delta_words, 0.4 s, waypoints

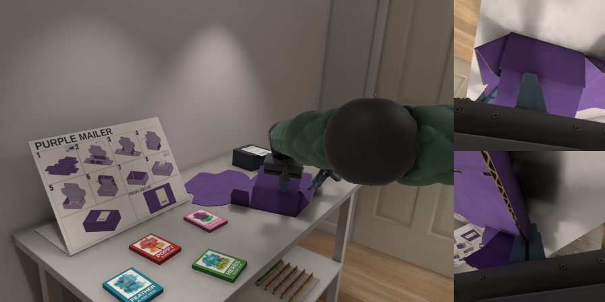R 314 486 1122, -61 74 -30, 79 53 -30, 3. L 194 438 1011, 14 90 42, -95 0 33, 0. Base. Camera 1347, 1 31 95, 100 -4 0

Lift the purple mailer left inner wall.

R down 2 near 1 tipaway 1 close 3 L right 1 down 1 near 2 tipaway 0 B500500500
